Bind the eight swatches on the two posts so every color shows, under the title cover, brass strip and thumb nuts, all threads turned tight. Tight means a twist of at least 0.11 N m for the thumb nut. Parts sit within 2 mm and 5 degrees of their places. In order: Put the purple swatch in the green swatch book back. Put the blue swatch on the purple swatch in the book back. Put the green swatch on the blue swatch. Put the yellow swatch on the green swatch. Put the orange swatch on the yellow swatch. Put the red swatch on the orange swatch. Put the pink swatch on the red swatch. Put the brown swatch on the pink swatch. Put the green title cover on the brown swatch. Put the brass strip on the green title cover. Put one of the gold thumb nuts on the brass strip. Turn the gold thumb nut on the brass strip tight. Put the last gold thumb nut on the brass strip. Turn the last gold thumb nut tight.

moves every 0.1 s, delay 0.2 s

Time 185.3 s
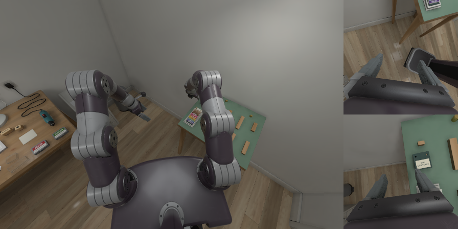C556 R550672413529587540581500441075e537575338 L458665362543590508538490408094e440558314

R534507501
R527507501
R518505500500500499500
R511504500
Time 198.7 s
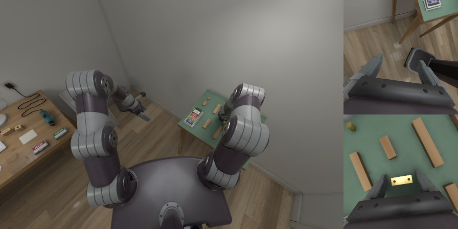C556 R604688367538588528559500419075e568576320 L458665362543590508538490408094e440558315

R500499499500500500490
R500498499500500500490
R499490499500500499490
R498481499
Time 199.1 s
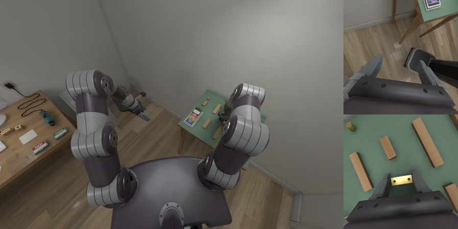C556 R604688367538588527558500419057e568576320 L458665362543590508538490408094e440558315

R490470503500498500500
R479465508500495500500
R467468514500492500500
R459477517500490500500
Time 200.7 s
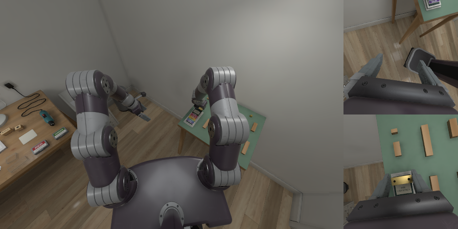C556 R556673388529589536579500438057e541564328 L458665362543590508538490408094e440558314

hold
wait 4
R500500499
R500501499
R500502499
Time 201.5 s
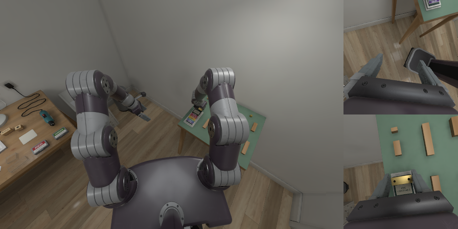C556 R556674388529589537579500438057e541565329 L458665362543590508538490408094e440558315

R500503499
R500503499
R500504499
R500504499
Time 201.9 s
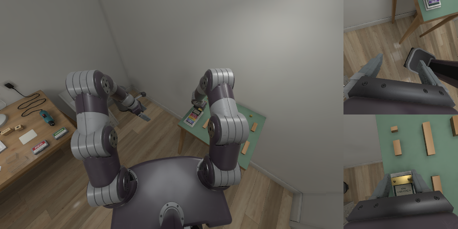C556 R556676389529588537579500438057e541566329 L458665362543590508538490408094e440558315

R500504499
R500504499501500500500
R500499499500500500500
R500496499
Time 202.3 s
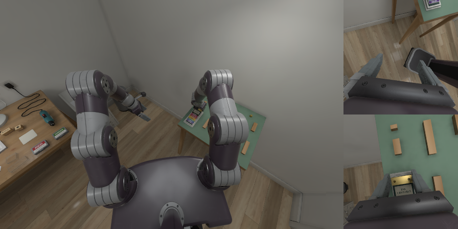C556 R556677389529589537579500438057e541567330 L458665362543590508538490408094e440558315

hold
hold
hold
hold
R500499499501500500500
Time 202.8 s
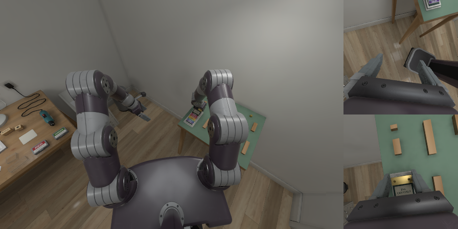C556 R556677389529589536579500438057e541567330 L458665362543590508538490408094e440558314

hold
hold
R500500498
hold
R501499498
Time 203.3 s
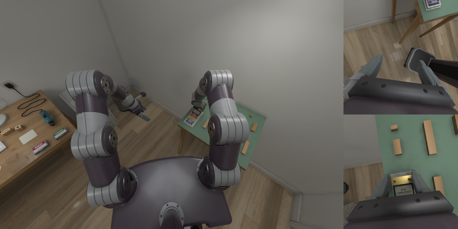C556 R556677389529588537579500438057e541567330 L458665362543590508538490408094e440558315

hold
R501499499
R500499500
hold
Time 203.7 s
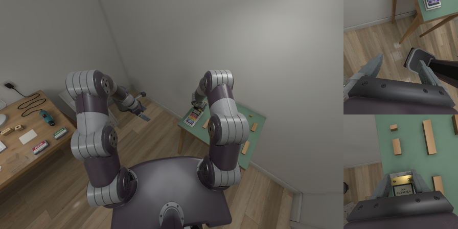C556 R556677388529588537579500438057e541568329 L458665362543590508538490408094e440558314

R499501499
R500502498
R500501498
hold
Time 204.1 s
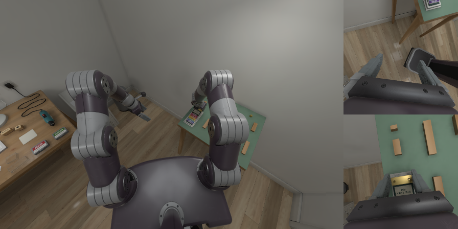C556 R556678389529588537579500438057e541568330 L458665362543590508538490408094e440558315

hold
R500500499500500500517
hold
hold
R500499499
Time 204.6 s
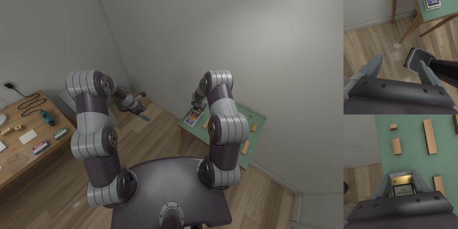C556 R556678389529588537579500438057e541568330 L458665362543590508538490408094e440558315

R500493499
R500483499
R511479497500501500500
R530481495500503499500
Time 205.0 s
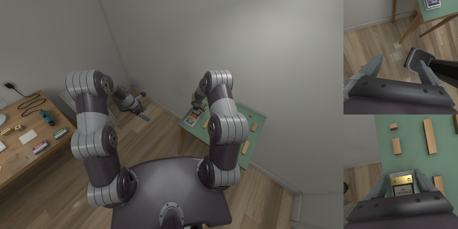C556 R556677388529588537579500438074e541568330 L458665362543590508538490408094e440558314

R546488494501504499500
R553496493501505499500
R555501492501506499500
R556503492501507499500
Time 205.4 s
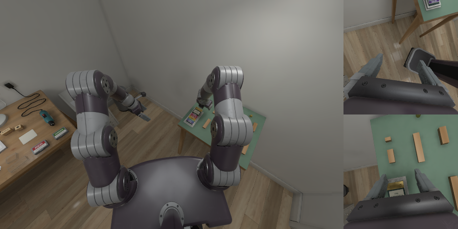C556 R567670387531588537577500436074e547562327 L458665362543590508538490408094e440558315

R556504492501508499500
R556503492501508498500
R555503492501508498500
R556503492501508498500
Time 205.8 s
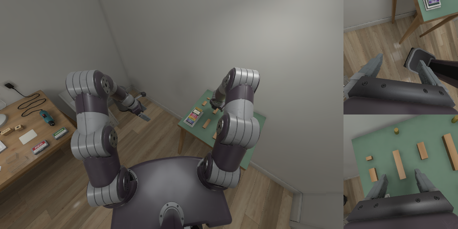C556 R591671384535587534570500429074e560564326 L458665362543590508538490408094e440558315

R555503492501507498500
R556503492501507498500
R555503492501507498500
R556503493501506498500
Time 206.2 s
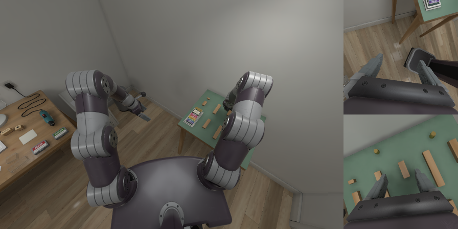C556 R612673381539586532563500422074e572568325 L458665362543590508538490408094e440558315

R555503493501505499500
R552502493501504499500
R546502495
R538503496501501499500
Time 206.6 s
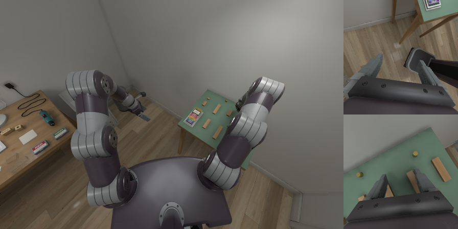C556 R635675378543585529555500417074e585574325 L458665362543590508538490408094e440558315

R528504497
R518504498
R509502499
R504500500
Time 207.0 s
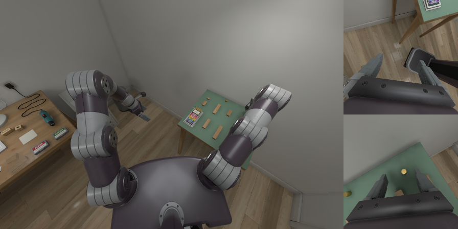C556 R654678376544585528553500415074e594580323 L458665362542590508538490408094e439558315

hold
hold
hold
hold
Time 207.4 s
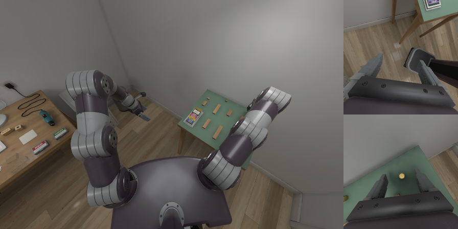C556 R657678376545585528553500415074e595582322 L458665362543590508538490408094e440558315

R500503499500500500464
R501508500
R503513501
R503515501
R503512500
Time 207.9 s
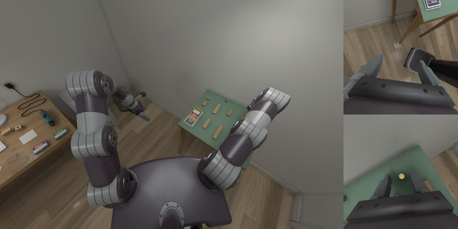C556 R658680376545585528553500415039e596584323 L458665362543590508538490408094e440558315

R502507500
R500502499
R499500499
hold
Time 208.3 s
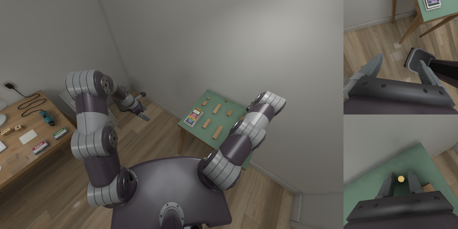C556 R659686377545585528553500415038e597590324 L458665362542590508538490408094e439558315

hold
R499499499500500500462
hold
hold
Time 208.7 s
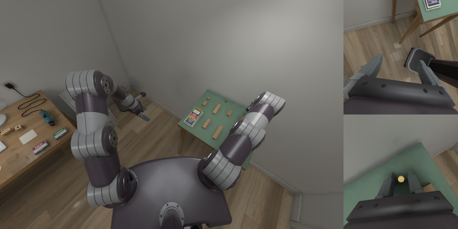C556 R659686377545585528553500415038e597590324 L458665362543590508538490408094e440558315

hold
R499496499
R499487499
R496477499
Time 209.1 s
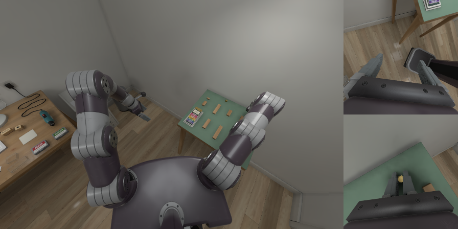C556 R659686377545585528553500415017e597590324 L458665362543590508538490408094e440558315

R481471500500499500500
R465470502500498500500
R452476503500496500500
R445483504500494500500
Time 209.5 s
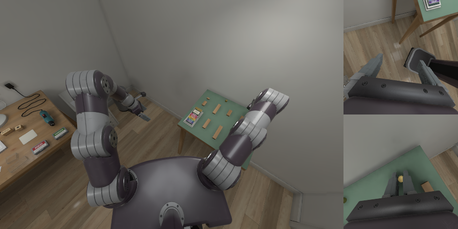C556 R656679377545585529553500415017e595583323 L458665362542590508538490408094e439558315

R443488504499493500500
R442489504499493501500
R441491504500493501500
R441495503500493501500
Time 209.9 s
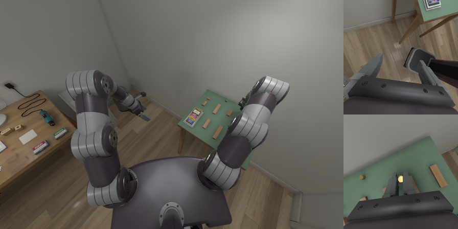C556 R636671379543584532559500420017e583570323 L458665362543590508538490408094e440558315

R441497503500492500500
R441499504500492500500
R441500505500492501500
R442500505500493501500
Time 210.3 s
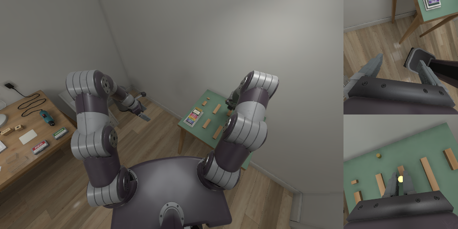C556 R612668382540584536568500426017e570564322 L458665362543590508538490408094e440558315

R443500505500493501500e471496503
R442500505500493501500e471496505
R442500504500495500500
R442500504500496500500
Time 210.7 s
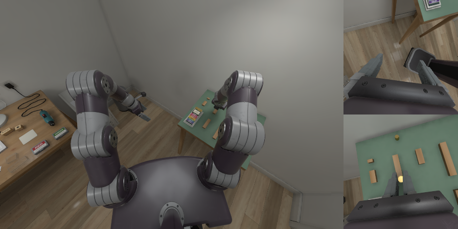C556 R588668384536584540575500434017e557563322 L458665362543590508538490408094e440558315

R444500504
R448500504
R457502503
R467505503
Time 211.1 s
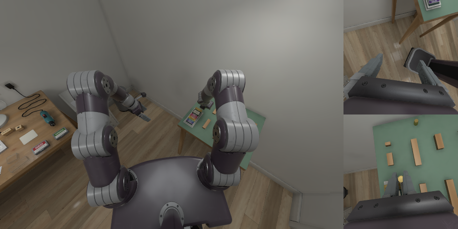C556 R564669387534584542578500438017e544563323 L458666362543590508538490408094e440559315

R481509501
R492509500
R499506499
hold
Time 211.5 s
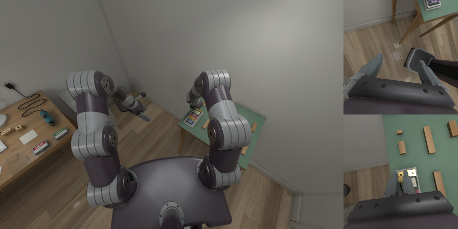C556 R550671388533585541578500438017e535565325 L458666362543590508538490408094e440559315

hold
hold
hold
hold
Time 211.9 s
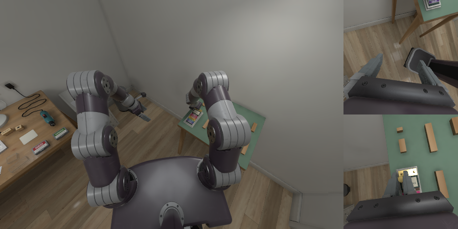C556 R549673388533585542579500438017e535566326 L458666362543590508538490408094e440558315

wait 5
R501499501
R503500502
R504500503
R504500504
R504500504
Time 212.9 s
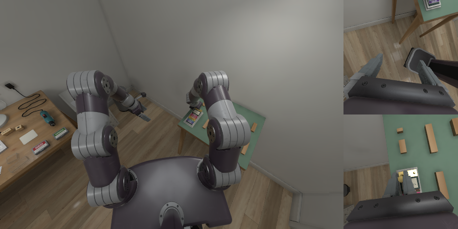C556 R550673389533585542579500438017e535566326 L458666362543590508538490408094e440559315

R504499504
R503499503
R501501500
R500502499
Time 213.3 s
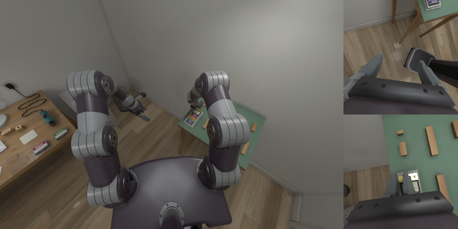C556 R552673391533585542579500438017e536567327 L458666362543590508538490408094e440559315

R500502499
R500502499
R500503499
R500504499
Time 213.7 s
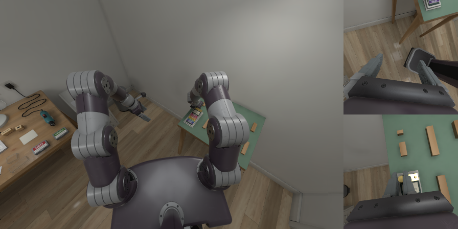C556 R552674391533585542579500438017e537568328 L458666362543590508538490408094e440558315

R500505499
R500504500
R500504499
R500505499
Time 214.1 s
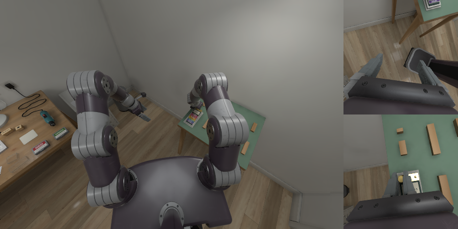C556 R552677391533585542579500438017e537570329 L458666362543590508538490408094e440559315

R500500500
hold
hold
hold
